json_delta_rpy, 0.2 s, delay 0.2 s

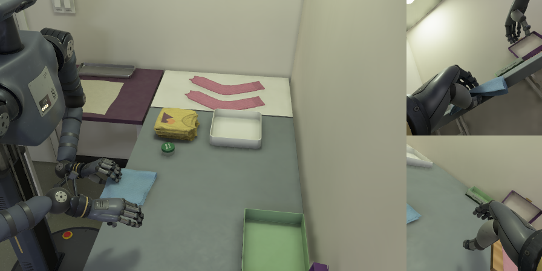R 400 -207 107, 33 21 -92, 91 17 37, 72, tips 15 3 124, 21 90 125, 4 90 125, -13 91 122, -27 91 109. L 278 44 14, 89 -14 -44, -43 6 -90, 22, tips 15 -27 124, 21 -63 125, 4 -65 125, -13 -65 121, -28 -66 110. Base. Camera 718 -981 1042, -9 79 -60, 99 12 1

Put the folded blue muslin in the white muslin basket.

{"left": {"position": {"x": -0.6, "y": 0.1, "z": -0.3}, "grip": 0.10, "thumb": {"thumb_x": 0.1, "thumb_y": -3.2, "thumb_z": 0.1}, "index": {"index_x": 0.0, "index_y": 4.0, "index_z": 0.1}, "middle": {"middle_x": 0.0, "middle_y": 2.5, "middle_z": 0.0}, "ring": {"ring_x": 0.0, "ring_y": 2.5, "ring_z": 0.0}, "little": {"little_x": 0.9, "little_y": 5.0, "little_z": -1.0}}}
